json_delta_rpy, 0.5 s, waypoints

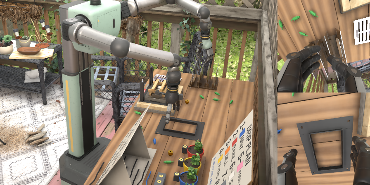R 645 -123 87, -1 1 -100, -21 98 1, 126, tips 0 -74 145, 23 73 147, 0 73 147, -23 73 146. L 600 423 205, 6 0 -100, -99 12 -6, 15, tips 0 17 145, 23 -16 147, 0 -16 147, -23 -16 147. Base. Camera 1361 -1646 1113, -46 75 -47, 85 53 2

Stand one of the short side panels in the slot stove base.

{"right": {"position": {"x": 0.1, "y": 0.5, "z": 0.0}, "thumb": {"thumb_x": 0.0, "thumb_y": 0.1, "thumb_z": 0.2}, "index": {"index_x": 0.0, "index_y": -0.5, "index_z": 0.1}, "middle": {"middle_x": 0.0, "middle_y": 0.1, "middle_z": 0.1}, "ring": {"ring_x": 0.0, "ring_y": -0.6, "ring_z": 0.1}}, "left": {"position": {"x": 22.5, "y": 20.5, "z": -25.9}, "rotation": {"roll": -1.9, "pitch": -7.2, "yaw": 20.9}, "grip": 0.13, "thumb": {"thumb_x": 0.0, "thumb_y": 0.6, "thumb_z": -0.2}, "index": {"index_x": 0.0, "index_y": -0.5, "index_z": -0.4}, "middle": {"middle_x": 0.0, "middle_y": -0.3, "middle_z": -0.3}, "ring": {"ring_x": 0.0, "ring_y": -0.5, "ring_z": -0.4}}, "base": {"forward": 0.1, "left": 0.0, "turn_left": 0.0}}
